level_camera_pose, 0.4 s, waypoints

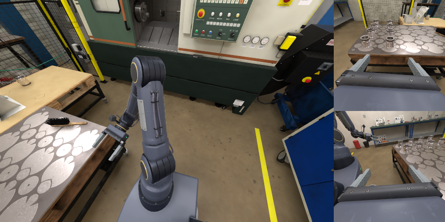R -300 518 208, -50 26 -83, -86 1 52, 110. L -497 560 -368, -88 36 32, 36 5 93, 110. Base. Head -75 48. Camera 952, 0 74 67, 100 0 0
R425629302450526417414501552110 L376640158412536532536505593110 B500500500 E500500

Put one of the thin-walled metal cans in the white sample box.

B499367532
